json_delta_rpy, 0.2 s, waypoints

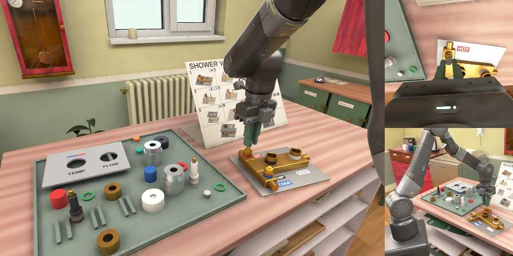R 559 87 84, 0 0 -100, 55 -84 0, 17. Base. Camera -36 252 418, 89 1 -45, 3 -100 3

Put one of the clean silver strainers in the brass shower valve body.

{"arm": {"position": {"x": -0.3, "y": -0.4, "z": -0.5}, "rotation": {"roll": 0.0, "pitch": 0.0, "yaw": 0.4}, "grip": 0.11}}
